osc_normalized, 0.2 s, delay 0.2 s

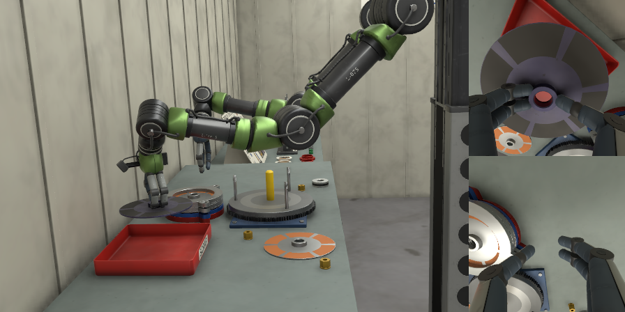R 680 -171 111, 0 3 -100, 0 -100 -3, 36, tips 0 -28 146, 12 26 147, -12 26 147. L 702 337 128, -3 4 -100, 50 -87 -5, 30, tips 0 20 128, 12 -27 131, -12 -27 131. Base. Camera 301 1611 519, 15 -97 -20, -99 -14 -6

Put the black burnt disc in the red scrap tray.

[0.000, 0.000, 0.000, 0.000, 0.000, 0.000, 0.42, 0.000, 0.000, 0.000, 0.000, 0.000, 0.000, 0.000, 0.000, 0.000, -0.001, 0.000, -0.072, 0.000, 0.000, 0.000, 0.76, 0.000, 0.000, 0.000, 0.000, 0.000, 0.000, 0.000, 0.000, 0.000, 0.000, 0.000, 0.000]
